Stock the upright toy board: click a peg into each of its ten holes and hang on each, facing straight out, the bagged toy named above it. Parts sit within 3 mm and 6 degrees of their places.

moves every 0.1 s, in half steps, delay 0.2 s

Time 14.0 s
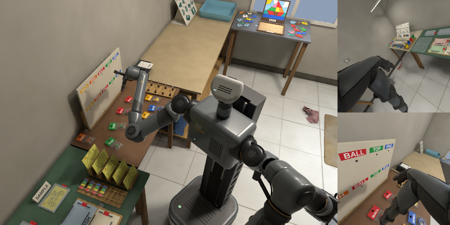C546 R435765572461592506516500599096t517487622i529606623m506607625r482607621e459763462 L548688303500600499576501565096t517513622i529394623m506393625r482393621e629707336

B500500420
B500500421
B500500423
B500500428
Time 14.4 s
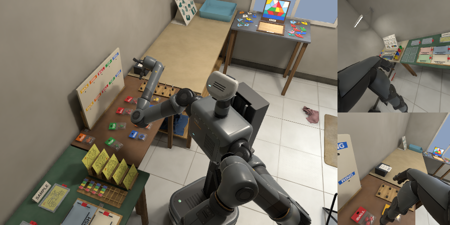C546 R467765601464592515539500592096t517487622i529606623m506607625r482607621e464762488 L513688314500600499589500545096t517513622i529394623m506393625r482393621e600707327

B500500433
B500500441
B500500449
R499500498 B500500458
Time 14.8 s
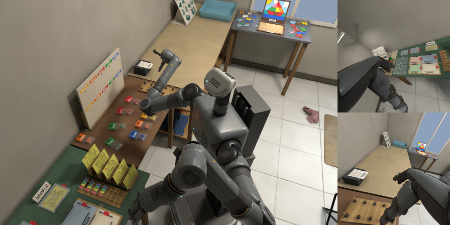C546 R501765621468592522557500582096t517487622i529606623m506607625r482607621e475762511 L485688330500600499597500526096t517513622i529394623m506393625r482393621e572707324

B500500468
L502500496 B500500479
R499498498 B500500490
R497498497 L503500497
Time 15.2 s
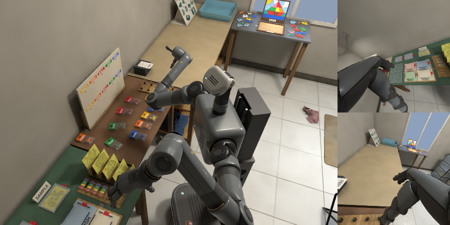C546 R522765628471592526567500575096t517487622i529606623m506607625r482607621e483763524 L471688341500600499599500514096t517513622i529394623m506393625r482393621e555707325

L503500497
hold
hold
hold
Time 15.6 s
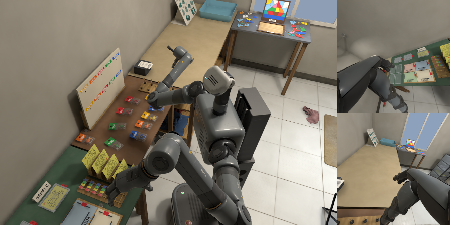C546 R523765628471592526567500574096t517487622i529606623m506607625r482607621e485763525 L470688341500600499599500513096t517513622i529394623m506393625r482393621e553707325

R473514509505490496500t500503501i500497501m500496500r500496500e519534492
R446528516507478492500t500509502i499491501m500490500r501491500e544570488
R419544524508468488500t500511502i499489501m500488500r501488500e568592489
R401556531511462486500t500510501i499488500m500488500r501488500e564576487
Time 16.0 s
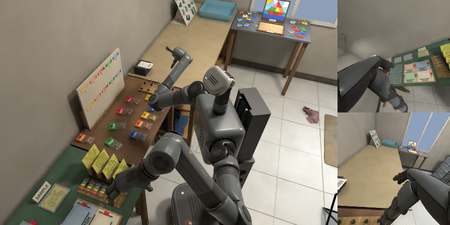C546 R519767629472592527563497577096t517488622i529604624m506605625r482605621e486765524 L471688341500600500599500513096t517513622i529394623m506393625r482393621e553707325

R391562534507460484500t500511500i499489500m500488500r501488500e562560497
R390560532503458482500t500510500i499488500m500488500r501488500e550540511
R390560532499460480500t500510500i499488500m500488500r501488500e526514523
R387558535495462478500t500510500i499490500m500490500r501494500e505492532
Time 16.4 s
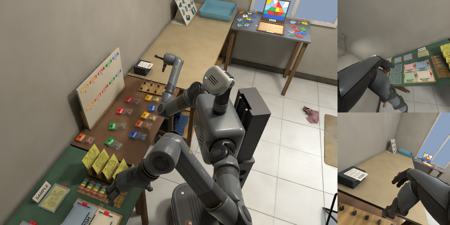C546 R498779636476594524538486591070t517502624i527589625m506589625r484589621e500781523 L470688341500600500599500513096t517513622i529394623m506393625r482393621e553707325

R385558536490466475500t500509500i500495500m500495500r500495500e494476546
R390558535486470473500t500502500i500497500r500497500e488464556
R400556532487474474500t501517497i499489498m500494498r500497500e487456557
R417552528489480480500t500501500i500499500m500499500
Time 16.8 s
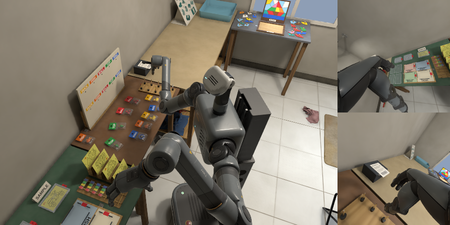C546 R474793643489599513510488599048t517514624i526578625m506579625r484580621e502781530 L470688341499600500599501513096t517513622i529394623m506393625r482393621e553707325

R447546517494490489500t500509499i500496500m500497500
R472534510t499494501i501506501m500502501
R488518504
hold
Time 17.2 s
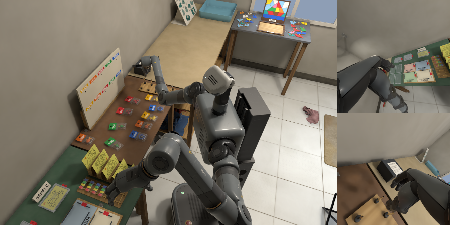C546 R459805647501600504497496600038t517521623i526574625m506576624r485578621e501773541 L470688342500600500599501513096t517513622i529394623m506393625r482393621e553707325

Rt500498500i500501500
hold
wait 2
R495514497500498503500t500504500i500497500m500497500r500497500
R491530492t500506500i500495500m500495500r500495500
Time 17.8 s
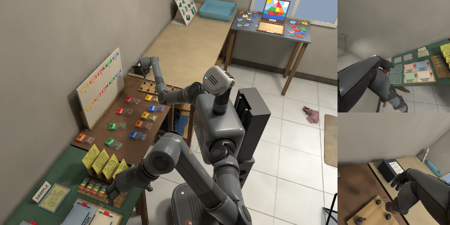C546 R458806648500600505497495600045t517516624i526577625m506577625r485578621e501772541 L470688342500600499599500513096t517513622i529394623m506393625r482393621e553707325

R492546493500500503500i499495500m500495500r500495500
R497552497t500505500i499495500m500495500r500495500
R500552500t500500499i500499500m500499500r500495500
R501548502t501511498i500494499m500497499
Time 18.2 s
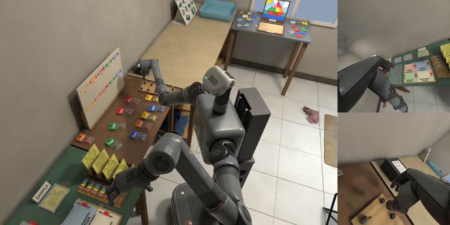C546 R457812647498600505497495600036t517521624i526573625m506573625r485574621e502774540 L470688341500600500599500513096t517513622i529394623m506393625r482393621e553707325

R501536502t500501500i500497500m500498500
R502526499t500507499i500495499m500498500
R502518499t501516496i499490498m500494499
R500512500t500498500i500501500m500499500
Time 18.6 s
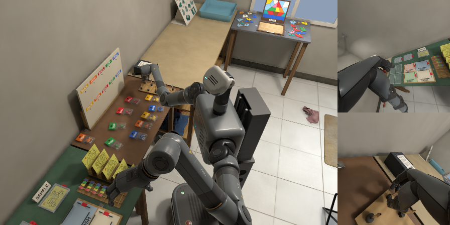C546 R457822647498600505497495600025t517527623i525568624m506570624r485569621e504775541 L470688342500600500599501513096t517513622i529394623m506393625r482393621e553707325

hold
Rt499488503
Rt499495501
hold
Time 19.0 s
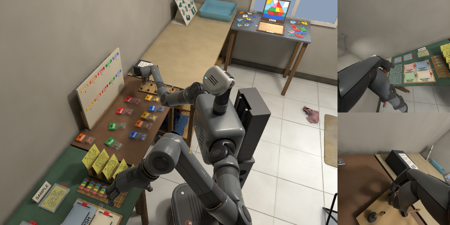C546 R457825647498600505497495600021t517530622i525566624m506567624r485569621e504776541 L470688341500600500599500513096t517513622i529394623m506393625r482393621e553707325

hold
R500502500
R500504500
hold
hold
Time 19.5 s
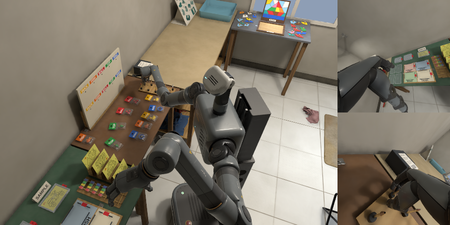C546 R457825647498600505497495600027t516525623i525568624m506568624r485569621e504776541 L470688341500600500599500513096t517513622i529394623m506393625r482393621e553707325

hold
Rt501501500
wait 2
R499500498t500505500i500496500m500496500r500495500
R499498498
Ri500496500m500496500r500494500
Rt500504500i500496500m500496500r501494500
Ri500496500m500496500r500494500
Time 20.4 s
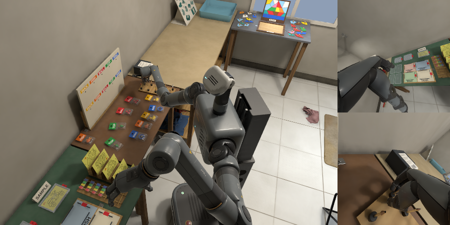C546 R457825647498600505497495600020t517529623i525565624m506565624r486565621e504776541 L470688342500600499599500513096t517513622i529394623m506393625r482393621e553707325

Rt500503500i500496500m500496500r501494500
Rt500504500i500496500m500495500r501494500
Rt500504500i500496500m500495500r501494500
Rt500502500i500495500m500495500r500494500
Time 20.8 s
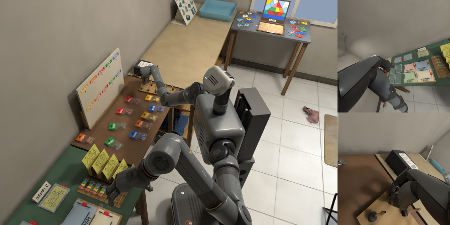C546 R457825647498600505497495600013t517532623i525561624m506561624r486559621e504776541 L470688342500600499599501513096t517513622i529394623m506393625r482393621e553707325

Rt500502499i500499499m500500499r500499500
Rt501508498i500497499m500499499
Rt501513496i500495498
Rt501513496m500497499
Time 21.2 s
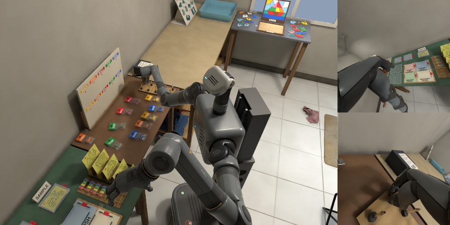C546 R457825647498600505497495600009t517532624i525559625m506558625r487553621e504776541 L470688341500600500599501513096t517513622i529394623m506393625r482393621e553707325

Rt501512496i499492497m500495498r500499500
R500498500
R500490500
R502476499
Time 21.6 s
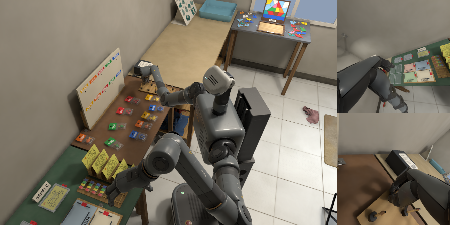C546 R457825647498600505497495600007t517535623i525559625m506559625r487554621e504776541 L470688341500600500599500513096t517513622i529394623m506393625r482393621e553707325

R505448496
R504422486501502502500
R489410455509510505500e472512443
R470412421518516509500e466520410
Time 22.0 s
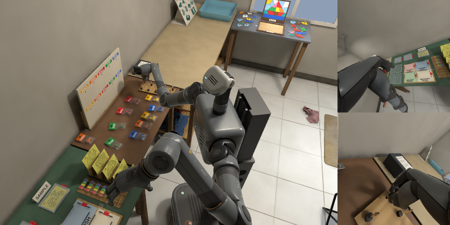C546 R458816646498600505497495600007t516535623i525559624m506559625r487553621e503776540 L470688342500600499599500513096t517513622i529394623m506393625r482393621e553707325

R456420402521522514500
R450426394524524517500e489524401
R448432391526522520500e507528410
R449440392526518525500
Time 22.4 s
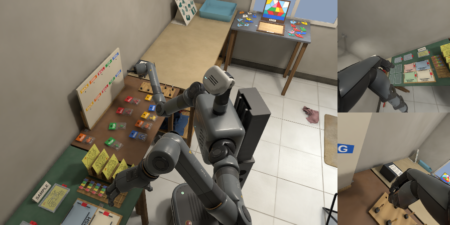C546 R452800632492598517508484598007t516535623i525559624m506559625r487553621e497779523 L470688342500600499599500513096t517513622i529394623m506393625r482393621e553707325

R448442391525514528500
R446442389525514531500e526518430
R447444386526512535500e548532467
R448450388524508540500e556538493
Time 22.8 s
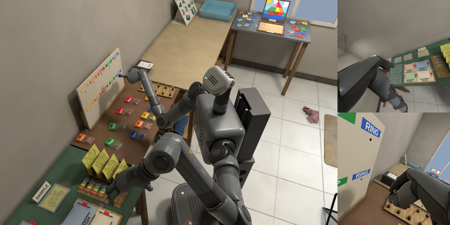C546 R439784606476589540528467590007t516535623i525559624m506559625r487553621e499784503 L471688342500600499599500513096t517513622i529394623m506393625r482393621e553707325

R448456388522504544500e554536513
R446460389519500546500e547530529
R444462386517496550500e540522543
R444466386514492553500e527514553
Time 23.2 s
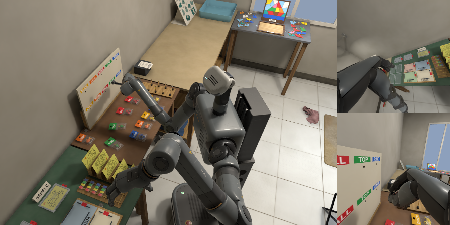C546 R427772583454569556544463582007t516535623i525559624m506559625r487553621e510791499 L471688342500600499599500513096t517513622i529394623m506393625r482393621e553707325

R445472388512488552500e514504558
R448476391507486553500e500494564
R449480395503484554500e489488553
R447484399499480552500e483490517
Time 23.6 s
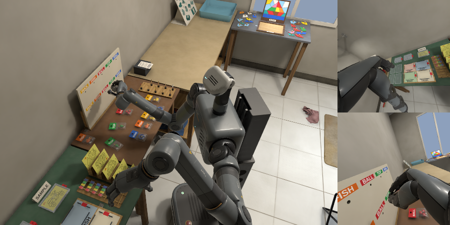C546 R414763558429540558552473581007t516535623i525559624m506559625r487553621e516794510 L470688341500600500599500513096t517513622i529394623m506393625r482393621e553707325

R447486409496478552500e484494487
R450490425493478549500e484494480
R444492453495486532500e472486484
R442494485499494511500t503511497m500494498
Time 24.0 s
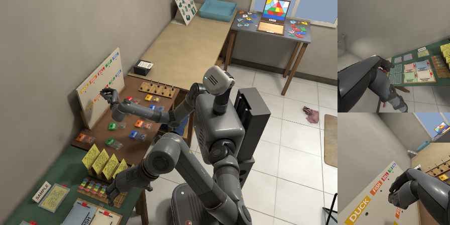C546 R402758537412508547546494588007t516535623i525559624m506559625r487553621e512792514 L470688341500600499599500513096t517513622i529394623m506393625r482393621e553707325

R450498505
R463500512500498500500
R481500508
hold
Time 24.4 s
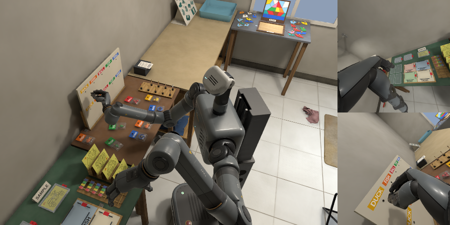C546 R390757534409500542542500591007t517535623i525558624m506558625r487553621e505788512 L470688342500600499599501513096t517513622i529394623m506393625r482393621e553707325

hold
R500500500
hold
hold
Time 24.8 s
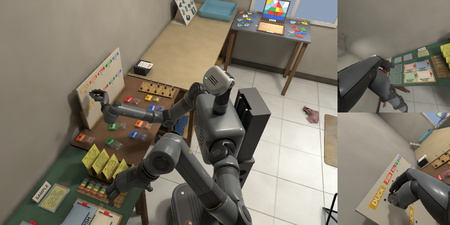C546 R389757534409500542542500591007t518535623i525558624m506557625r487553621e503787512 L471688341500600500599501513096t517513622i529394623m506393625r482393621e553707325

hold
hold
R490500503498500501500
R478502505t501512496m500496498
R475500507
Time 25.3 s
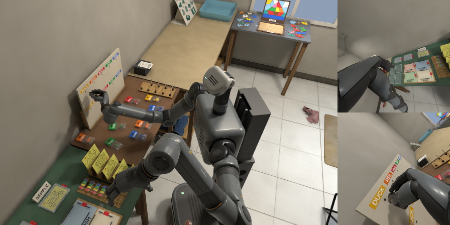C546 R389757534409500542542500591007t518535623i525558624m506557625r487553621e503787512 L470688341500600500599500513096t517513622i529394623m506393625r482393621e553707325

R478500508
R485500507
R491498505
R495496504
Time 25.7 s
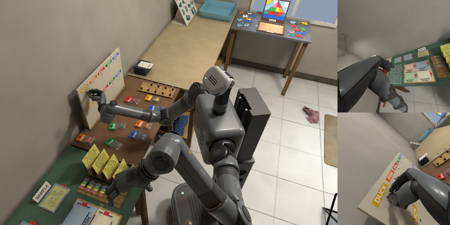C546 R384758536409500542542501591007t517535623i525558624m506558625r487553621e500784511 L470688341500600500599500513096t517513622i529394623m506393625r482393621e553707325

R497494503
R496496498
R495500497
R496504498
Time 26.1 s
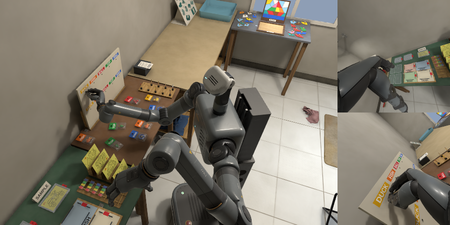C546 R382757536409500542542501591007t517535623i525558624m506558624r487553621e499783511 L471688341500600500599501513096t517513622i529394623m506393625r482393621e553707325

R497506500
R498506501
R498506504
R498502507
